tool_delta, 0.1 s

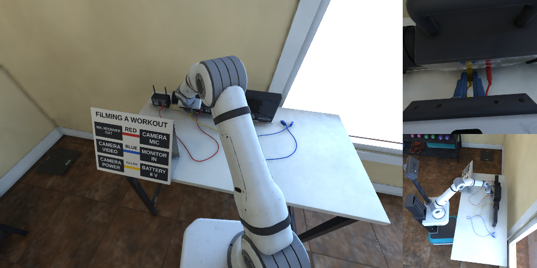R -47 620 725, 10 87 48, 98 0 -21, 10. Base. Camera 1520, 0 75 66, 100 0 0

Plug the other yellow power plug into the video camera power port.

R499500499500500500513 B500500500
